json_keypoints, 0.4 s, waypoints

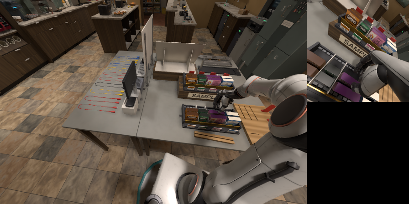R 607 -63 103, -22 -7 -97, 94 26 -23, 35, tips 21 38 176, 34 94 178, 9 95 178, -14 57 94, -31 56 85. Base. Camera 11 188 712, 58 26 -77, 41 -91 0
{"arm": {"points": [632.7, -54.4, 219.9, 580.9, -70.5, 109.3, 632.9, -56.0, 96.7], "thumb": [20.9, 38.0, 176.4], "index": [34.0, 94.4, 178.0], "middle": [8.9, 95.1, 178.0], "ring": [-14.0, 56.9, 93.7], "little": [-30.6, 55.9, 84.6]}, "base": [0.0, 0.0, 0.000]}

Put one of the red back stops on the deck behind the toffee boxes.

{"arm": {"points": [632.7, -53.6, 226.3, 583.1, -69.0, 115.2, 630.2, -55.9, 103.7], "thumb": [20.9, 42.3, 176.4], "index": [34.0, 90.4, 178.0], "middle": [8.9, 90.1, 178.0], "ring": [-13.7, 56.7, 93.4], "little": [-30.4, 55.9, 84.7]}, "base": [-0.3, 0.7, 0.000]}
